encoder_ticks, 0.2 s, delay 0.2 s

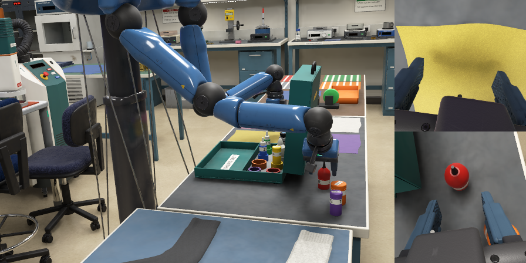R joints -1 45 44 35 -93 -97, 663 -84 83, -8 57 -82, 99 14 0, 56. L joints 39 -2 117 0 -115 -39, 335 424 57, 0 0 -100, 0 -100 0, 94. Torso joints 698. Base. Camera 975 -1358 586, -48 83 -28, 87 48 -6
2042,2560,2544,2441,991,945,56,2495,2027,3383,2048,738,1601,94,698,0,0,2048

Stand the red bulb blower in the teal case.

2015,2570,2488,2444,1036,934,56,2495,2027,3382,2048,738,1602,94,697,0,0,2048
